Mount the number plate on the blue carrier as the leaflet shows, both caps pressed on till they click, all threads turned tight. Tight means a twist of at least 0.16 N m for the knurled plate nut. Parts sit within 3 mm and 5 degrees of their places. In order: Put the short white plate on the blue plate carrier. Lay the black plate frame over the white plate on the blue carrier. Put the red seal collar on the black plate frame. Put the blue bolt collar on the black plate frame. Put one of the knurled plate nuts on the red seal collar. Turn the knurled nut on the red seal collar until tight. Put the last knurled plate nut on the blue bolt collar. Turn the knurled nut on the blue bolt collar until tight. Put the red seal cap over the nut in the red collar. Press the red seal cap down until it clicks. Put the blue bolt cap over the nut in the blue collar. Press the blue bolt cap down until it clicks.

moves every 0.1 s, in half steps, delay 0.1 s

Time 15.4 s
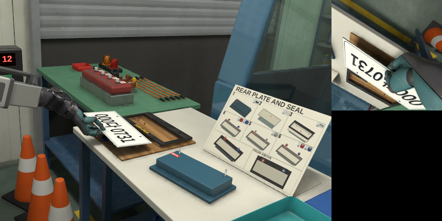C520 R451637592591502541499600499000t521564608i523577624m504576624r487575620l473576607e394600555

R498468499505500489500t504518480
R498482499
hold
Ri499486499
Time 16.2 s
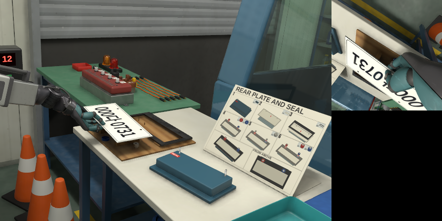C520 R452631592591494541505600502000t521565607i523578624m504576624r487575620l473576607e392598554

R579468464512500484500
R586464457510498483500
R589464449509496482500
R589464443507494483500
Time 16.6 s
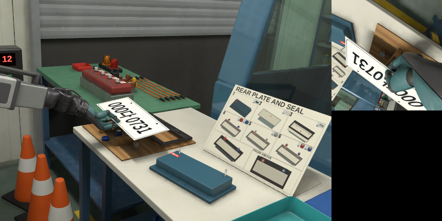C520 R468623584589481541516598509000t521565607i523578624m504577624r487575620l473576607e402598547

R583468437506494485500
R581472433505492486500
R579476426504492488500
R574482420502492491500
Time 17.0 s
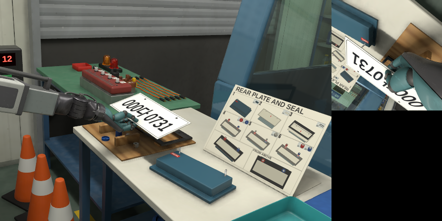C520 R486617571585471545525596514000t521565607i523578624m504577624r487575620l473576607e416597534

R568488414498490493500
R562494412495490496500
R552500412493492500500
R544504416493494502500
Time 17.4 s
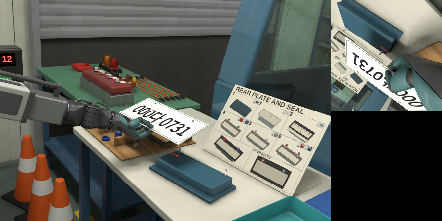C520 R500615553580469552527595514000t521565607i523578624m504577624r487575620l473576607e429597516

R538512411491496506500
R534518406490496507500
R529522402487498511500
R522526402488498513500
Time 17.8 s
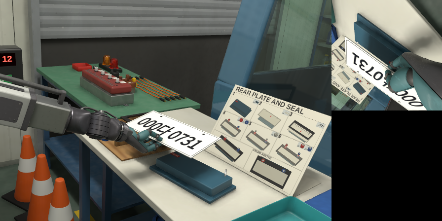C520 R507619533579477557523597508000t521565607i523578624m504577624r487575620l473576607e437596499

R516530400488500513500
R513530401488502516500
R508530412488502516500
R502530422491502513500
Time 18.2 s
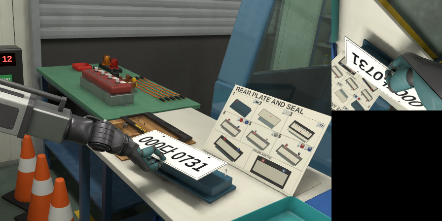C520 R511626512581492559511599499000t521565607i523578624m504577624r487575620l473576607e442595482

R501532448494502508500
R501534478496502505500
R501526496
hold
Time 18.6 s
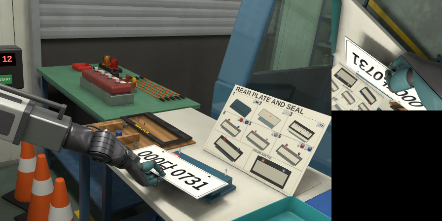C520 R511633502581499558505600494000t521565607i523578624m504577624r487575620l473576607e443598474

R500502503
hold
R500498503
hold
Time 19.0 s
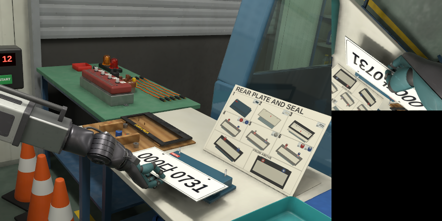C520 R511634502581499558505600494000t521565607i523578624m504577624r487575620l473576607e443599474

hold
R500498503
R499496504
hold
R500498503
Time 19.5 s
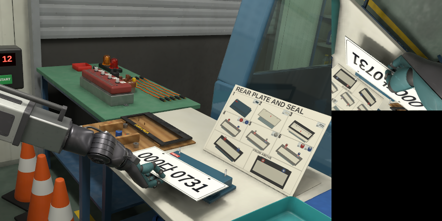C520 R511634502581499558505600494000t521565607i523578624m504577624r487575620l473576607e443599474

hold
R505500506501500498500
R522500521505500494500
R536500536507500490500
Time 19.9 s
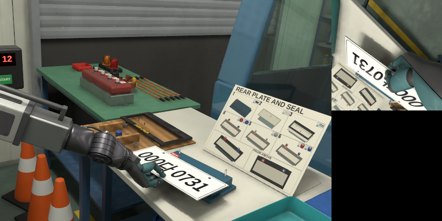C520 R512634503581498558506600494000t521565607i523578624m504577624r487575620l473576607e444599474

R546500546506500492500
R546500549505500494500
R542498544
R536498539
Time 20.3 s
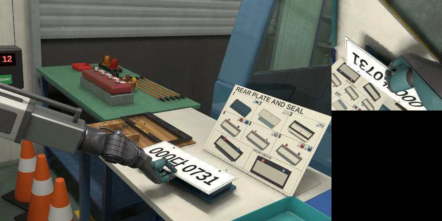C520 R521634512581492558512599498000t521565607i523578624m504577624r487575620l473576607e451602481

R524500528
R515502516
R508504509
R504510505
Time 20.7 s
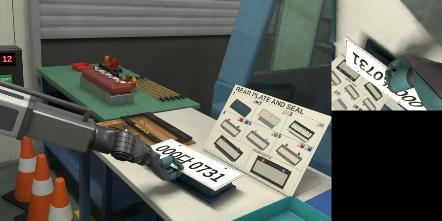C520 R526634517581491558512599498000t521565607i523578624m504577624r487575620l473576607e457603486

R500518503
R499522502
R499526502
R499526502
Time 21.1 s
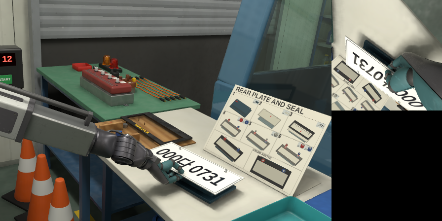C520 R526638517581491558512599498000t521565607i523578624m504577624r487575620l473576607e458606486

hold
R500506503
hold
hold
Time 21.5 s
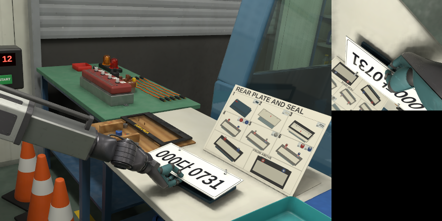C520 R526641517581491558512599498000t521564607i523578624m504575623r488574620l473576607e458609486

Rt497489509i499505500m500499500r500501500
Rt495473513m500499500r500501500
Rt495472513m500499500r500499500
Rt496475507r500499500
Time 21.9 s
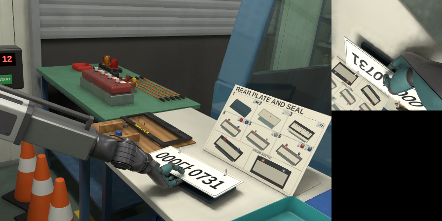C520 R526641517581491558512599498016t518548617i522581624m504576624r487575620l473576607e458609486

Rt496479503
Rt497483501
Rt498490500
hold
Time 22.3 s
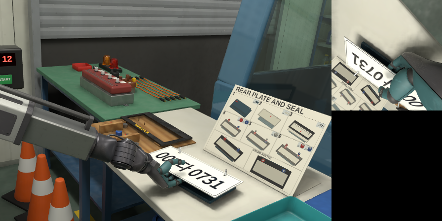C520 R526641517581491558512599499042t513523622i522582624m504576624r487575620l473576607e458609486

hold
hold
R478496479494500505500m500499500
R456488458489498512500
R447468451487498515500m500500499r500501500
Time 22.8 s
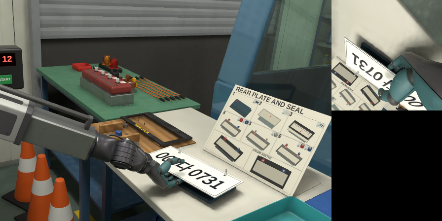C520 R526641517581492558511599498044t513521622i522583624m504577624r487575620l473576607e456608485

R456446458488500513500t500499500i500501500m500501500l500501500
R476422485497506510500t500496500i500504500m500503500r500503500l500502500
R498412513513512509500t501493500i500507499m500506500r500507499l500505499
R520420547534520505500t502494500r500507499l500508498
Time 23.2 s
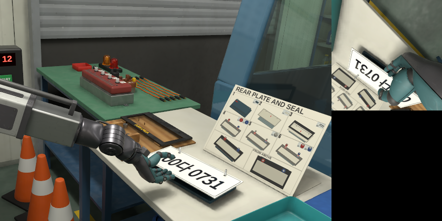C520 R516631508582505557501600490046t513520621i522584623m504578624r487576620l473577607e449594480

R537436572553526499500
R542446581563530499500r500501500l500503499
R540450577566532501500i499499500l500499501
R535456570566532504500m500499499l500498501
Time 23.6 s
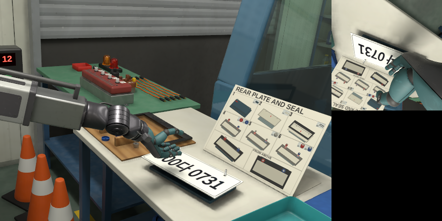C520 R522615519591490541500597524057t515514622i522589623m504583623r487583619l473584605e452587489

R531460565567532507500i500498500l500499500
R527466562566530509500i500498500l500501500
R523474559566530511500i500497500
R520482554564530515500
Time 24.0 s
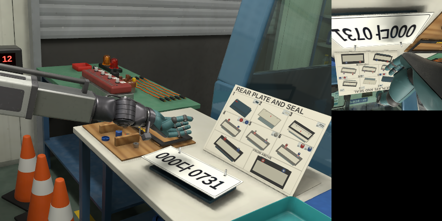C520 R529606532598482511506575566056t515514621i521587623m504582623r487583619l473583606e455587502

R515486553561530518500i500497500
R511492553560530519500
R507498552559528521500i500497500
R501506553559528524500i500498500
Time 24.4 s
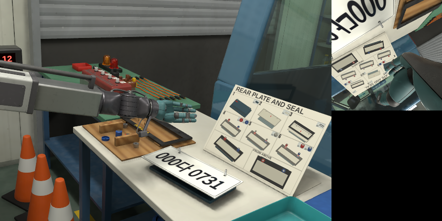C520 R532604542599496483517539590054t515514622i521584623m504582622r487583619l473584606e457587515

R497512555560530527500
R489520559558530530500
R485526561556530531500
R477532565557530534500
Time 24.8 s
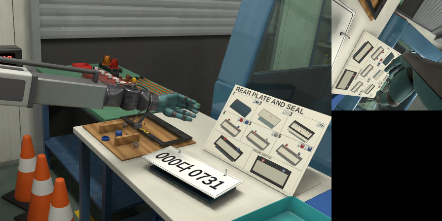C520 R531608553591526467534503594053t515514622i521582623m504582622r487583619l473584606e457586530

R471538570556530536500
R462542576552530538500
R456542577549530538500
R450540578545528540500
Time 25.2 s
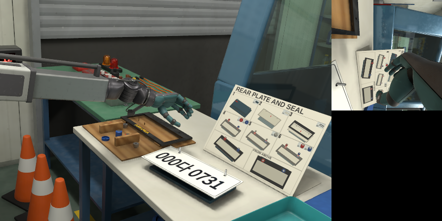C520 R525617567571562466557479580053t515514622i521582623m504582622r487583619l473584606e456585545

R446538577542526541500
R440538578538526540500
R439536577533524539500
R437532575530522537500
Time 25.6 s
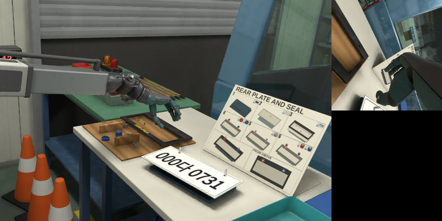C520 R512626584543588478578477558053t515514622i521582623m504582622r487583619l473584606e453584559

R435528571527522537500
R437524565523520537500
R441520561521516533500
R453514547515512526500
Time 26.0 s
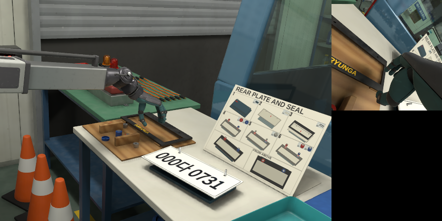C520 R497633600515599492591490541053t515514622i521582623m504582622r487583619l473584606e449583571

R465508534511508518500
R480504517505504511500
R494500505
hold
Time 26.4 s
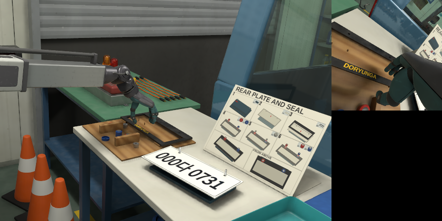C520 R489635607501600500594499534053t515514622i521582623m504582622r487583619l473584606e447582576

hold
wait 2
R501502498
R502502497
hold
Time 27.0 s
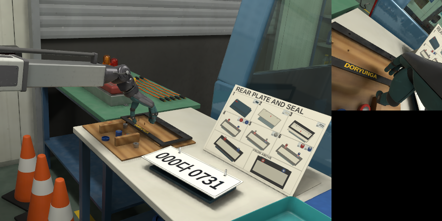C520 R488635608500600500594500534053t515514622i521582623m504582622r487583619l473584606e447582576

hold
hold
B501498501
B503491505
B507480511
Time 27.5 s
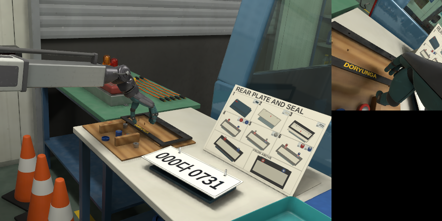C520 R488635607500600500594500534053t515514622i521582623m504582622r487583619l473584606e448582576

B512469517
B516459522
B519451526
B521445530
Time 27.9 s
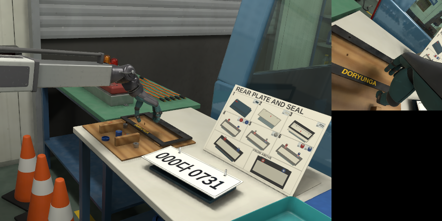C520 R494635613500600500592500538053t515514622i521582623m504582622r487583619l473584606e455582579

B523441533
B524438534
B524439533
B524441533
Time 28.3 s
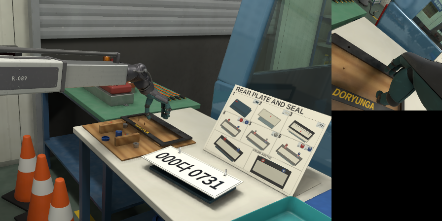C520 R504635624500600500588500547053t515514622i521582623m504582622r487583619l473584606e467582587

B522444531
B519450527
B516458523
B512468518
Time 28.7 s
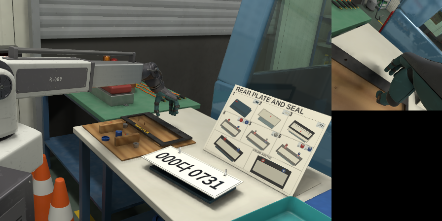C520 R513636636500600500584500555053t515514622i521582623m504582622r487583619l473584606e479582596

B508479512
B504490505
hold
hold
